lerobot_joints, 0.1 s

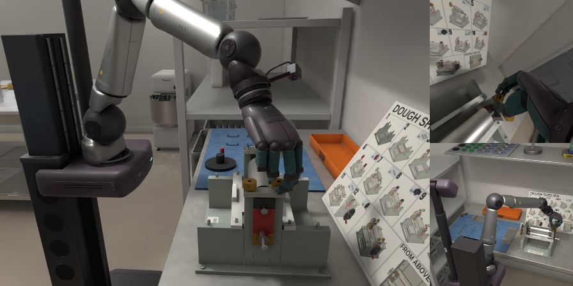R joints 13 23 -27 89 -8 37 31, 512 -339 186, 0 1 -100, 49 -87 -1, 18, tips 15 30 125, 25 62 126, 6 62 126, -10 40 66, -21 39 59. Torso joints 575. Base. Camera 450 -843 439, -9 94 -34, 100 8 -2
{"j1.pos": 13.0, "j2.pos": 23.1, "j3.pos": -26.5, "j4.pos": 88.9, "j5.pos": -8.0, "j6.pos": 36.8, "j7.pos": 30.8, "grip.pos": 18, "thumb_x.pos": 15.0, "thumb_y.pos": 29.5, "thumb_z.pos": 125.0, "index_x.pos": 24.5, "index_y.pos": 62.4, "index_z.pos": 126.3, "middle_x.pos": 6.5, "middle_y.pos": 62.1, "middle_z.pos": 126.3, "ring_x.pos": -9.8, "ring_y.pos": 40.3, "ring_z.pos": 66.1, "little_x.pos": -21.0, "little_y.pos": 39.2, "little_z.pos": 59.5, "t1.pos": 574.6, "forward.pos": 0.0, "left.pos": 0.0, "turn_left.pos": 0.0}

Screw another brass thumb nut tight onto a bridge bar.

{"j1.pos": 2.8, "j2.pos": 28.4, "j3.pos": -36.8, "j4.pos": 84.7, "j5.pos": -13.8, "j6.pos": 46.5, "j7.pos": 54.8, "grip.pos": 1, "thumb_x.pos": 18.0, "thumb_y.pos": 55.5, "thumb_z.pos": 114.0, "index_x.pos": 21.5, "index_y.pos": 48.4, "index_z.pos": 120.3, "middle_x.pos": 5.5, "middle_y.pos": 49.1, "middle_z.pos": 119.3, "ring_x.pos": -9.8, "ring_y.pos": 40.3, "ring_z.pos": 63.2, "little_x.pos": -21.0, "little_y.pos": 39.2, "little_z.pos": 57.5, "t1.pos": 574.5, "forward.pos": -0.1, "left.pos": 0.0, "turn_left.pos": 0.0}
